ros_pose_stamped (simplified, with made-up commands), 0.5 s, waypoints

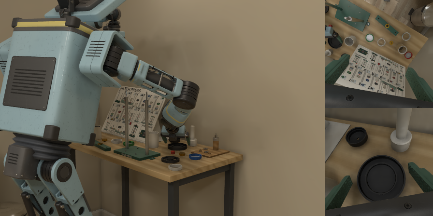R 603 -210 37, 68 21 -70, 29 -96 0, 110. L 487 95 465, 0 0 -100, 0 100 0, 110. Base. Camera -1264 -1317 570, 83 53 -16, 54 -84 0
right_pose: {position: {x: 0.6025, y: -0.2096, z: 0.0370}, orientation: {x: -0.912, y: -0.136, z: -0.384, w: 0.058}}
right_gripper: {position: 0.1100}
left_pose: {position: {x: 0.4867, y: 0.0946, z: 0.4647}, orientation: {x: -0.001, y: 1.000, z: 0.000, w: 0.000}}
left_gripper: {position: 0.1100}
base: {forward: 0.0000, left: 0.0000, turn_left: 0.000}

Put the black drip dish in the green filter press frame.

right_pose: {position: {x: 0.6035, y: -0.2094, z: 0.0164}, orientation: {x: -0.911, y: -0.136, z: -0.384, w: 0.058}}
left_pose: {position: {x: 0.4866, y: 0.0946, z: 0.4649}, orientation: {x: -0.001, y: 1.000, z: 0.000, w: 0.000}}
base: {forward: 0.0002, left: 0.0001, turn_left: 0.000}
